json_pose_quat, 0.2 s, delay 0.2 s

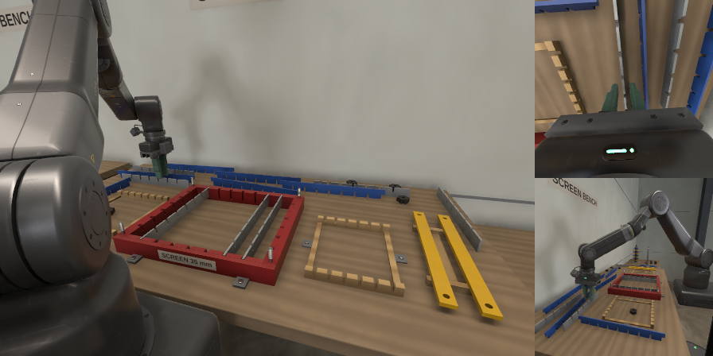R 619 341 46, 0 0 -100, 100 1 0, 20. Base. Camera -61 -279 345, 88 30 -36, 31 -95 -2
{"arm": {"position": [0.619, 0.341, 0.046], "rotation": [0.001, 0.703, 0.711, 0.000], "gripper": 0.020}, "base": [0.000, 0.000, 0.000]}

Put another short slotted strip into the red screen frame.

{"arm": {"position": [0.619, 0.341, 0.023]}}
